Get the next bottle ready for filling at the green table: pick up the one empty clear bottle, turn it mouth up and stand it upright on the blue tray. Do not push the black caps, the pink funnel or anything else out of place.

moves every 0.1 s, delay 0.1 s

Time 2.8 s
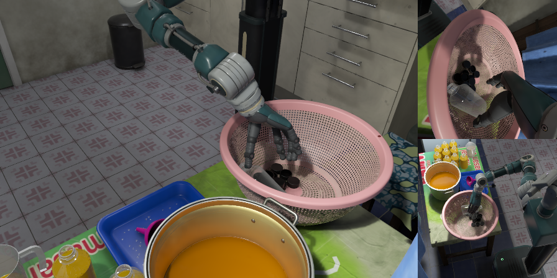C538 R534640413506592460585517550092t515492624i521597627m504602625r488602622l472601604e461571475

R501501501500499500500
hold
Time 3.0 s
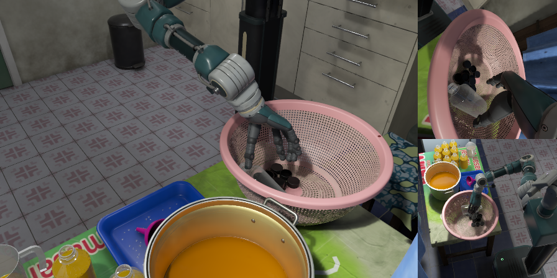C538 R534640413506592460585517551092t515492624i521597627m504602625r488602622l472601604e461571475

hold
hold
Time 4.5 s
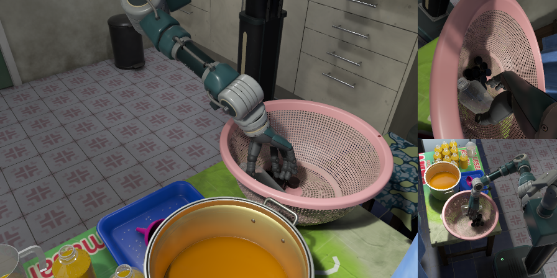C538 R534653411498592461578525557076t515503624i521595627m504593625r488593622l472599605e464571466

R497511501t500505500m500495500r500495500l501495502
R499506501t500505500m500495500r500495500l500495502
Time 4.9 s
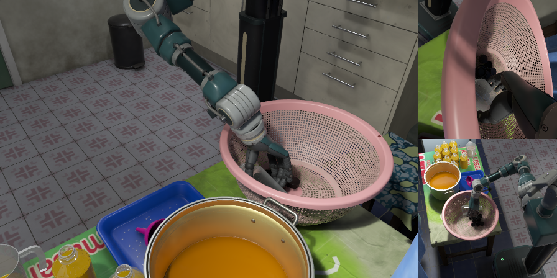C538 R533657411498592461578526557072t515508624i520603625m504587625r488587622l472593608e465573466

Rt500499500m500495500r500495500l500492501
Rt500501500i501497501m499500500r500504500l500496501
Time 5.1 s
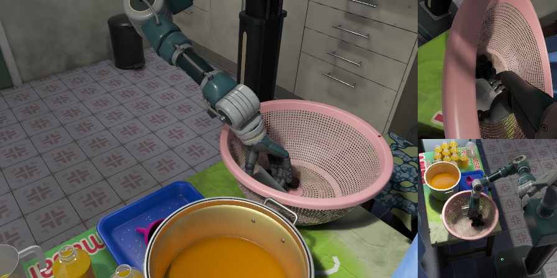C538 R533657411498592462578525557070t515509624i520604625m504584625r488583622l472589609e465573466

Rt500506500i501494502m500499500l500501500
Rt500514499i501492502
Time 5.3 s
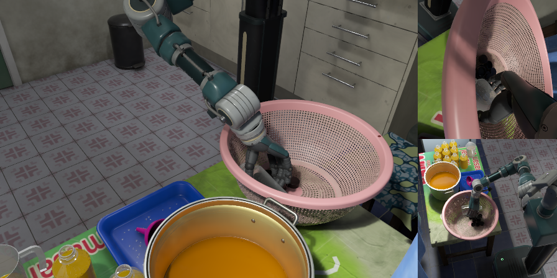C538 R533657411498592462578525557070t515509624i520603625m504585625r488586622l472588609e465573466

Rt501516499i500491502m501496499
Rt501514499i500494501m500495499
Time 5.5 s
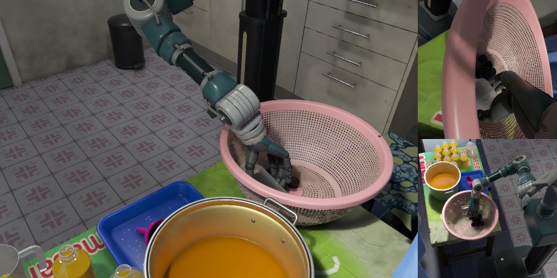C538 R533657411498592462578525557064t515513624i521598626m504586625r488588622l472590609e465573466

R500501501t501513499i500496500m500491499r500499500l500498500
Rt500510499i500496500r500498500
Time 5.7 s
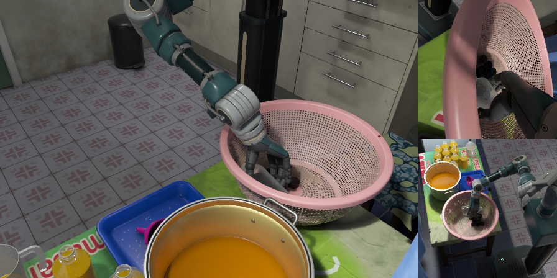C538 R532657411498592462578525557061t516515624i520595627m504587625r488588622l472590609e465573466

R499498500t499509499
R498497500
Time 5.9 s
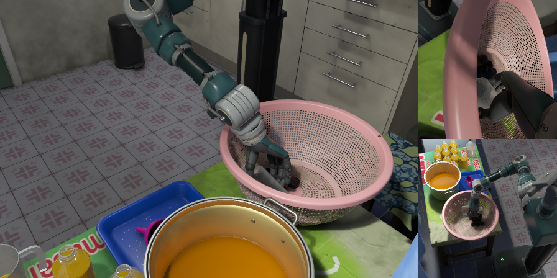C538 R532657411498592461578526557060t516515624i520592627m503587625r488587622l472588609e465573466

R498497499
hold
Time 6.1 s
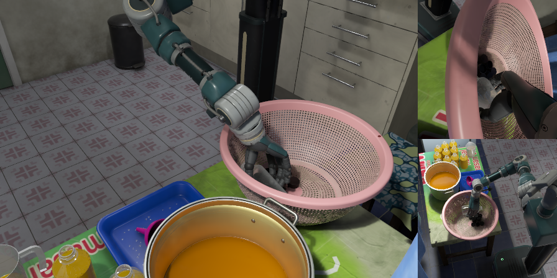C538 R532657410498592461578526557059t516515624i520592627m503587626r488586622l472588609e465573466

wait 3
Rt498510499i500499500m501489499r500499500l500499500
R502496502500501500500
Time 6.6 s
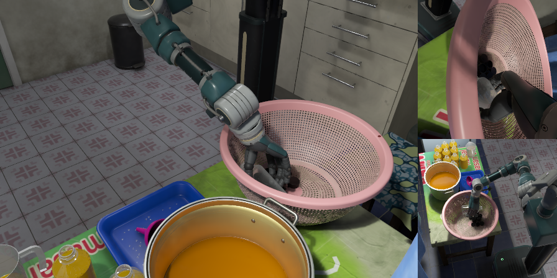C538 R532656410498592461578526557059t516515624i520592627m503587626r488586622l472588609e465573466

R504492503501503499500
R505485504502505496500
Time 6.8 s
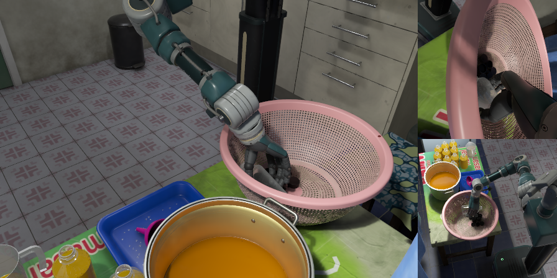C538 R532656410498592462578526557059t515515624i520591627m504586626r488586622l472587609e465573466

R504479504504508494500
R502474505505510492500
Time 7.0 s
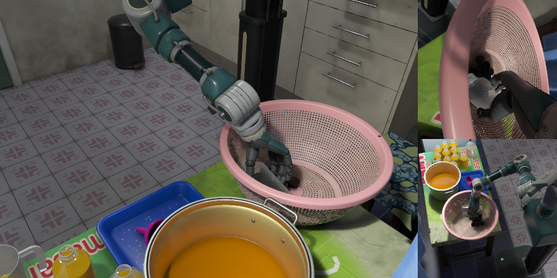C538 R533653411499593463580523555059t515515624i520591627m504586626r488585622l472587609e464572467

R501471504506512491500
R501470504506513490500
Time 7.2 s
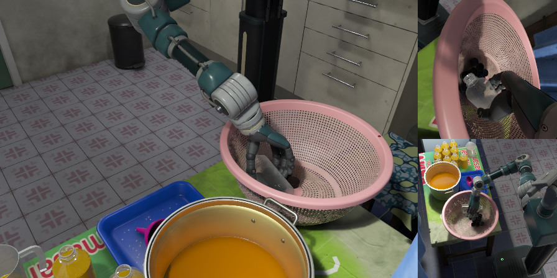C538 R533648412501594466585517550059t515515624i520591627m504586626r488585622l472587609e463571470

R500470503506514490500e494500519
R499471503506514490500
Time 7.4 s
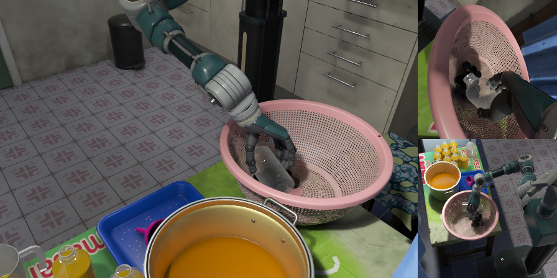C538 R534641413506596471591507540059t515515624i520591627m504586626r488585622l472587609e461572476

R498473503506513490500
R498478502505511492500
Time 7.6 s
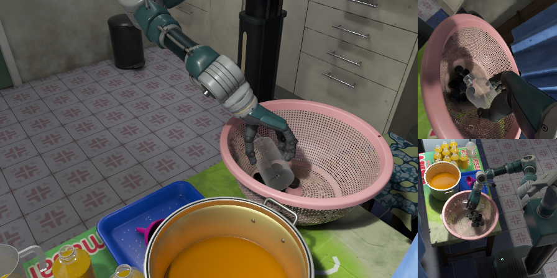C538 R533636413509596474594501533059t515515624i520591627m504586626r488585622l472587609e460571478

R499483502504508494500
R500489501503505496500
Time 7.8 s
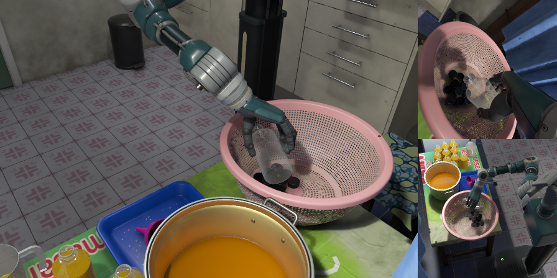C538 R533631414513596477597492524059t515515624i520591627m504586626r488585622l472587609e460573483

R500494501502503498500
R500498500501502499500
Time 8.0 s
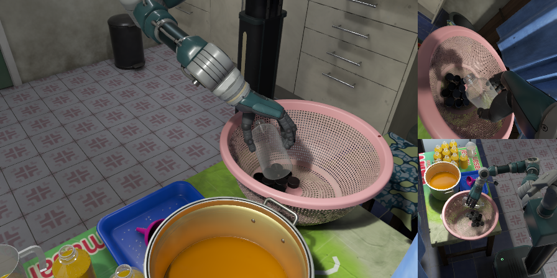C538 R533629414515596478597490521059t515515624i520591627m504586626r488585622l472587609e460573483

R501499501
hold
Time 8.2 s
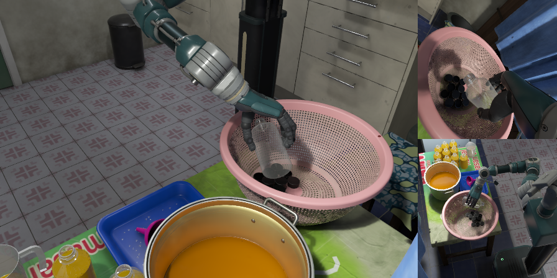C538 R533629414515596479597489520059t515515624i520591627m504586626r488585622l472587609e460573484

hold
hold
R500495501501502499500
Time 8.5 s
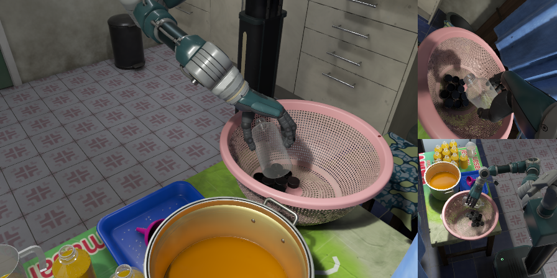C538 R533628414516596479597488519059t515515624i520591627m504586626r488585622l472587609e460573484

R499490501503505496500e503508508
R497484501505508494500e506515513
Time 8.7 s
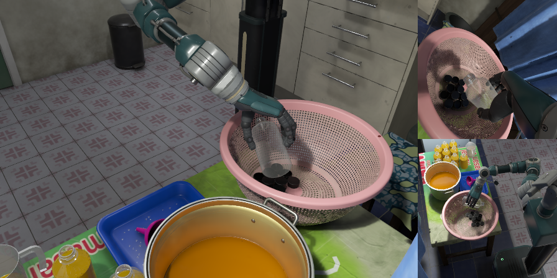C538 R532627414517597480598486516059t515515624i520591627m504586626r488585622l472587609e460574485

R496482500506509493500e505514513
R493479499506511492500
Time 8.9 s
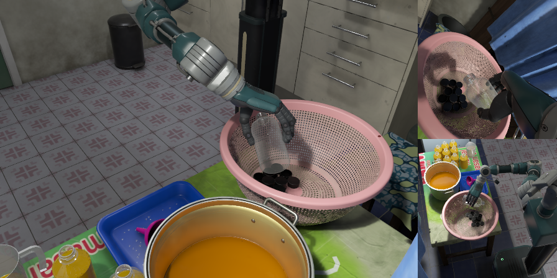C538 R532624414520596482598482511059t515515624i520591627m504586626r488585622l472587609e460576487

R491478499508512491500
R488478498509514490500
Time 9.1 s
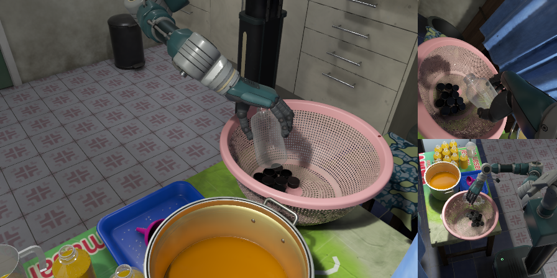C538 R530619414525596486597474500059t515515624i520591627m504586626r488585622l472587609e461578491

R487479497509514489500
R484480496509515489500
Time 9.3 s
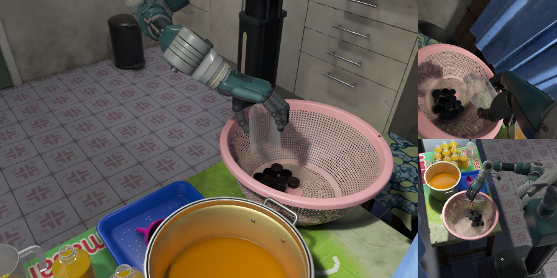C538 R528615414530595489595469491059t515515624i520591627m504586626r488585622l472587609e461579492

R481481495509514489500
R479484494509514490500
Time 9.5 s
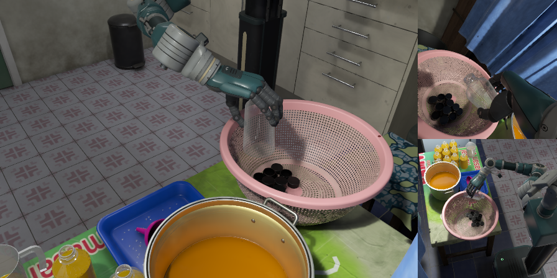C538 R524610413538592492589461477059t515515624i520591627m504586626r488585622l472587609e462580497

R477487493509514490500
R476491492510515490500e508512507
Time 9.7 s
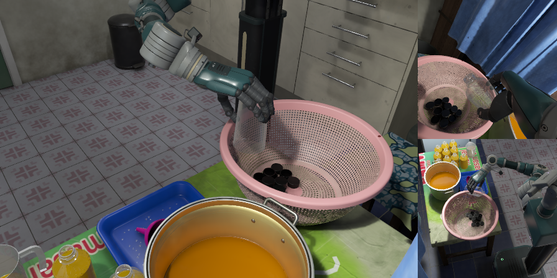C538 R519607411543590494584457465059t515515624i520591627m504586626r488585622l472587609e462581498

R474493492510515490500e509513506
R474497492510515490500e506509505
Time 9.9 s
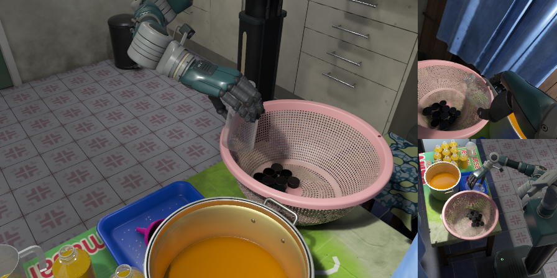C538 R515606410548588495578455456059t515515624i520591627m504586626r488585622l472587609e463582499

R474500492510514490500e502503504
R475505492510514490500e502503503
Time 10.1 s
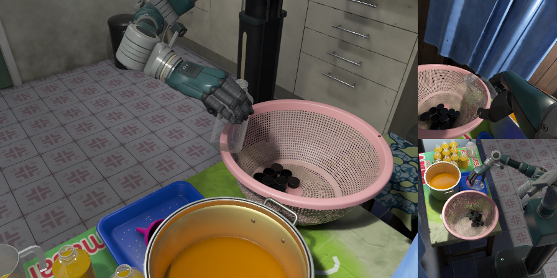C538 R510606408554584496570453445059t515515624i520591627m504586626r488585622l472587609e464584501

R476508493510514490500
R477513494510514490500
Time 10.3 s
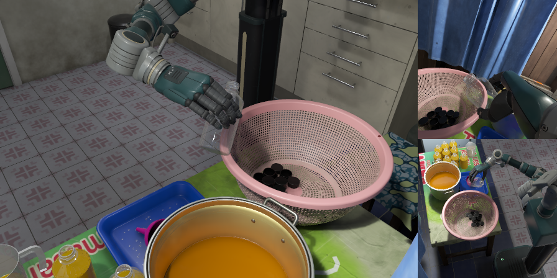C538 R505607406559580497560453436059t515515624i520591627m504586626r488585622l472587609e465585502

R478517494510514490500
R480521495510514490500
